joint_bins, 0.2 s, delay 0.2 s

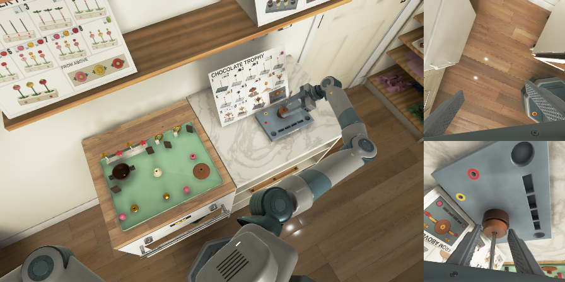R joints 110 123 -107 72 -62 79 -82, 213 -819 937, 55 29 -79, -46 89 0, 56. L joints 99 -6 90 91 81 91 95, 559 554 1071, 0 0 -100, 0 -100 0, 128. Torso joints 734. Base. Camera 119 8 2063, 25 -38 -89, -85 -52 -2

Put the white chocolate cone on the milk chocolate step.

121 130 140 126 129 136 126 112 128 128 128 128 128 128 128 255 128 128 128 128
